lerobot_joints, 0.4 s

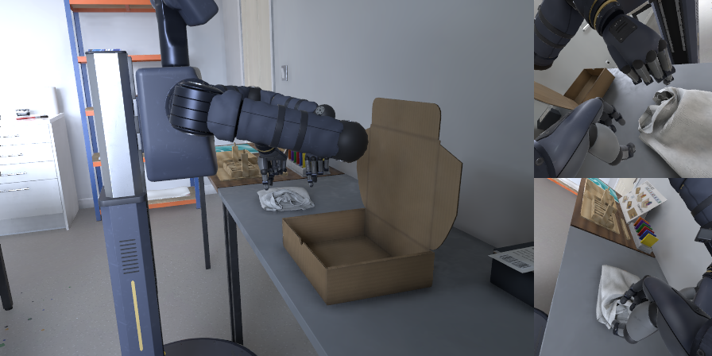R joints 75 17 -95 132 41 -74 63, 311 84 88, 0 0 -100, 55 83 0, 19, tips 15 23 124, 16 70 125, 6 43 74, -10 40 66, -21 39 59. L joints 85 34 -97 93 122 -69 -77, 453 64 88, 0 -1 -100, 59 81 -1, 22, tips 16 -21 124, 15 -73 126, 6 -44 74, -10 -40 66, -21 -39 60. Torso joints 638. Base. Camera -38 -1119 433, 27 93 -25, 96 -28 -4
{"right_j1.pos": 75.3, "right_j2.pos": 16.7, "right_j3.pos": -95.0, "right_j4.pos": 131.6, "right_j5.pos": 41.0, "right_j6.pos": -73.8, "right_j7.pos": 62.7, "right_grip.pos": 20, "right_thumb_x.pos": 15.1, "right_thumb_y.pos": 22.9, "right_thumb_z.pos": 123.8, "right_index_x.pos": 15.6, "right_index_y.pos": 70.3, "right_index_z.pos": 125.2, "right_middle_x.pos": 5.8, "right_middle_y.pos": 43.2, "right_middle_z.pos": 73.9, "right_ring_x.pos": -9.8, "right_ring_y.pos": 40.0, "right_ring_z.pos": 65.9, "right_little_x.pos": -21.3, "right_little_y.pos": 38.8, "right_little_z.pos": 59.2, "left_j1.pos": 85.3, "left_j2.pos": 34.3, "left_j3.pos": -96.6, "left_j4.pos": 93.0, "left_j5.pos": 122.3, "left_j6.pos": -68.5, "left_j7.pos": -76.9, "left_grip.pos": 23, "left_thumb_x.pos": 15.6, "left_thumb_y.pos": -20.9, "left_thumb_z.pos": 124.5, "left_index_x.pos": 14.9, "left_index_y.pos": -72.6, "left_index_z.pos": 125.6, "left_middle_x.pos": 6.2, "left_middle_y.pos": -43.8, "left_middle_z.pos": 74.2, "left_ring_x.pos": -9.5, "left_ring_y.pos": -40.1, "left_ring_z.pos": 65.9, "left_little_x.pos": -21.1, "left_little_y.pos": -38.7, "left_little_z.pos": 60.1, "t1.pos": 637.8, "forward.pos": 0.0, "left.pos": 0.0, "turn_left.pos": 0.0}

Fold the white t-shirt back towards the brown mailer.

{"right_j1.pos": 73.1, "right_j2.pos": 12.7, "right_j3.pos": -95.7, "right_j4.pos": 131.5, "right_j5.pos": 35.7, "right_j6.pos": -84.7, "right_j7.pos": 76.1, "right_grip.pos": 21, "right_thumb_x.pos": 15.1, "right_thumb_y.pos": 21.9, "right_thumb_z.pos": 123.8, "right_index_x.pos": 14.6, "right_index_y.pos": 71.3, "right_index_z.pos": 125.2, "right_middle_x.pos": 5.7, "right_middle_y.pos": 43.4, "right_middle_z.pos": 73.4, "right_ring_x.pos": -9.8, "right_ring_y.pos": 40.0, "right_ring_z.pos": 66.9, "right_little_x.pos": -20.4, "right_little_y.pos": 38.8, "right_little_z.pos": 59.6, "left_j1.pos": 84.1, "left_j2.pos": 29.9, "left_j3.pos": -95.8, "left_j4.pos": 88.1, "left_j5.pos": 122.8, "left_j6.pos": -78.0, "left_j7.pos": -89.0, "left_grip.pos": 21, "left_thumb_x.pos": 14.6, "left_thumb_y.pos": -21.9, "left_thumb_z.pos": 124.5, "left_index_x.pos": 14.9, "left_index_y.pos": -70.2, "left_index_z.pos": 125.7, "left_middle_x.pos": 6.2, "left_middle_y.pos": -43.8, "left_middle_z.pos": 74.3, "left_ring_x.pos": -9.6, "left_ring_y.pos": -40.2, "left_ring_z.pos": 65.9, "left_little_x.pos": -20.9, "left_little_y.pos": -38.6, "left_little_z.pos": 60.1, "t1.pos": 636.5, "forward.pos": 0.0, "left.pos": 0.0, "turn_left.pos": 0.0}
